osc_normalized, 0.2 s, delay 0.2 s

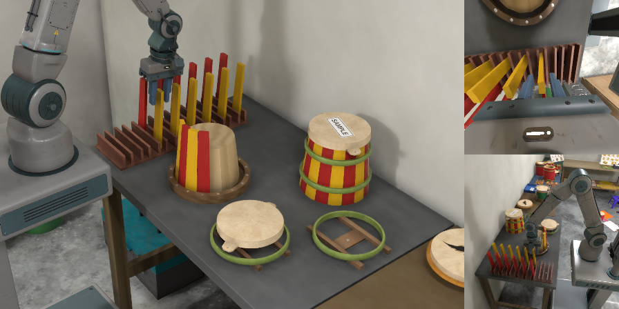R 436 62 161, -10 7 -99, -99 4 10, 32. Camera -479 -1368 1071, 53 65 -54, 78 -63 1

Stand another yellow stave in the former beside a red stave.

[-0.002, -0.004, 0.004, 0.000, 0.000, 0.000, 1.00]
